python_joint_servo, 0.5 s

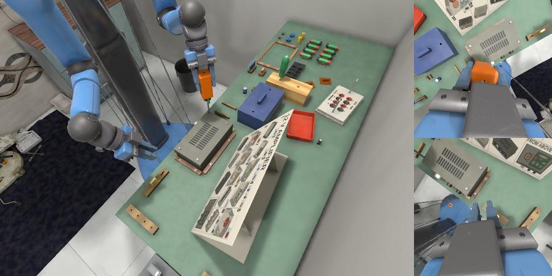R joints 31 -15 119 32 -95 -71, 380 -259 170, 36 39 -85, 72 -69 -2, 19. L joints -27 -7 128 5 -101 -10, 396 34 245, 29 -24 -93, -63 -78 0, 46. Torso joints 816. Base. Camera 782 -399 780, -39 39 -83, 80 59 -9
right.servo_j([0.534, -0.268, 2.072, 0.550, -1.662, -1.241])
right.gripper.move(0.019)
left.servo_j([-0.472, -0.114, 2.242, 0.082, -1.756, -0.179])
left.gripper.move(0.046)
torso.move(0.816)
base.move(0.000, 0.000, 0.000)

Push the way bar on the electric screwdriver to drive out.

right.servo_j([0.530, -0.263, 2.070, 0.549, -1.663, -1.236])
left.servo_j([-0.468, -0.120, 2.221, 0.085, -1.732, -0.182])
left.gripper.move(0.036)
